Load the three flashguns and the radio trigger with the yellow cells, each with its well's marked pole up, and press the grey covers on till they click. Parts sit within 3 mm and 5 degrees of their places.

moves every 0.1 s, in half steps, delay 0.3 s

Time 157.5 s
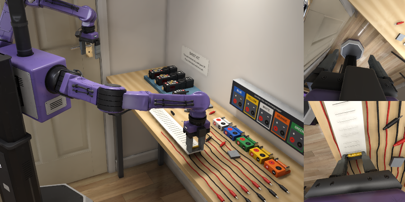C529 R545696512501600498592500540044e466624486 L419649653500600500581500442094e338574643

hold
R500502500500500500512
hold
hold
hold
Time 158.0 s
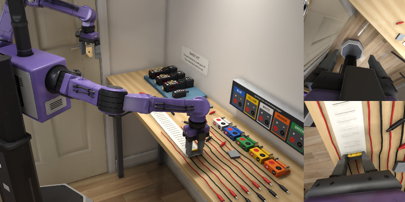C529 R544701512500600501591500540044e467625486 L419649653500600500581500442094e338574643

hold
R498494500
R498484500
R498470500
R500460500
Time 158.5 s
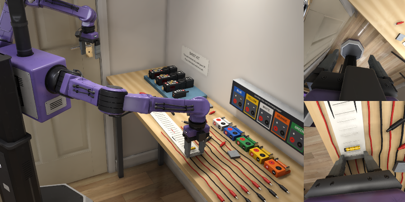C529 R544701512500600500592500540056e467625487 L419649653500600500581500442094e338574643

R500468500
R500480500
hold
hold
hold
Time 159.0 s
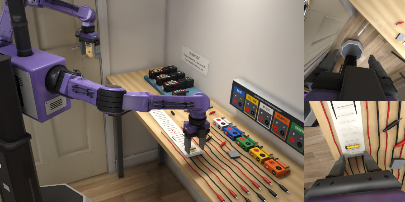C529 R544696512500600500591500540056e466624486 L419649653500600500581500442094e338574643

R500500500500508500488
R504500503500524500476
R507500505500554500500
R511500510500584500487e511502510
R514500512500606500500
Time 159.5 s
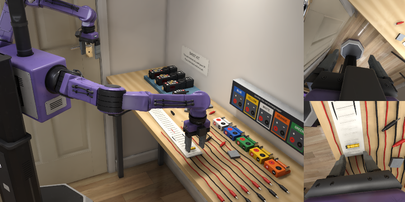C529 R544695512500600500592500540043e466624486 L419649653500600500581500442094e338574643

R516500512498618500500
R516500512500622500500
R516500512500624500500
R513502510500626500500
R509502509500622500500
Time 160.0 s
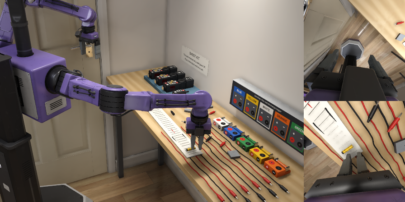C529 R546695514500600500599500488019e468625488 L419649653500600500581500442094e338574643

R505502507498604500500
R501502504500580500500e502500502
R500502502500548500500
R500500500500524500500
hold
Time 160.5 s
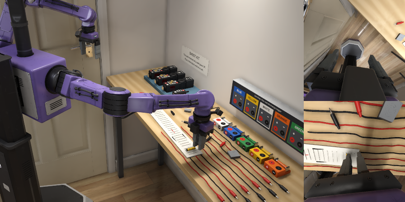C529 R549695516500600500559500420019e470628489 L419649653500600500581500442094e338574643

hold
hold
hold
R497500506
R494500511
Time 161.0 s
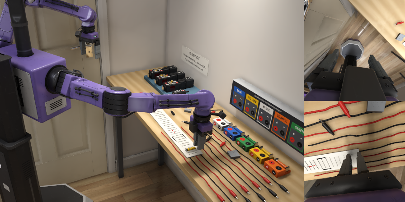C529 R549695516500600500541500409019e470628489 L419649653500600500581500442094e338574643

R491500519
R489500523
R489500523
R489500519
R494500513
hold
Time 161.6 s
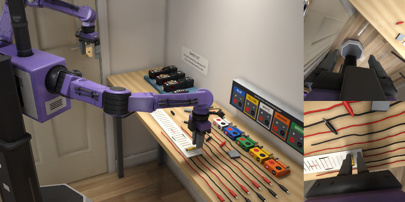C529 R548695519500600500541500409019e470628489 L419649653500600500581500442094e338574643

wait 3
R498498500
R498500500
R498514500500502500500
R498528500
R498534500
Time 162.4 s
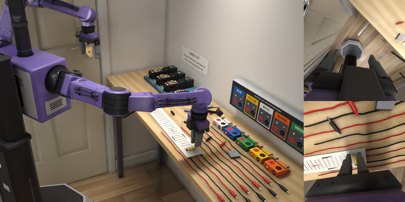C529 R547695521500600500541500409019e470628489 L419649653500600500581500442094e338574643

R500530500500502500500
hold
R500510500500502500481
hold
hold
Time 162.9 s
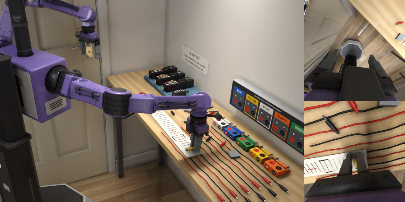C529 R547700521500600500540500408019e470629489 L419649653500600500581500442094e338574643

hold
R498500502
R498496502
R498490502500500498500
R497476504503500492500
R497460510506498485500
R494444529514498470500
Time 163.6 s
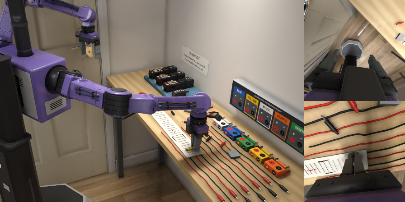C529 R547701521500600500539500408009e471629489 L419649653500600500581500442094e338574643

R488434557520498456500e433476448
R482428596526498445500e431486448
R477424632529498439500e439494457
R479424661531498436500e458504470
R483426675534498434500
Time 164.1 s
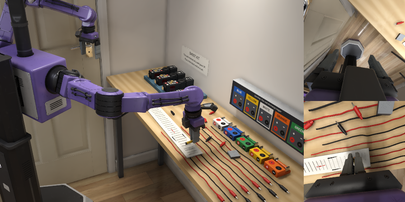C529 R546692526517598507540500408009e464627484 L419649653500600500581501442094e338574643

R486434682534496434500
R486444684532496434500
R484458684532496434500
R482468685532498434500
R482476685531498440500
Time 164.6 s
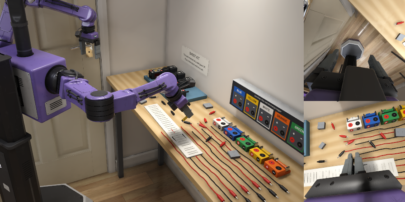C529 R543678556556579525541500409009e457627479 L419649653500600500581500442094e338574643

R482482687528496445500
R487486688520498458500
R492494687514498474500
R496500683
R500508672503502494500e572536662
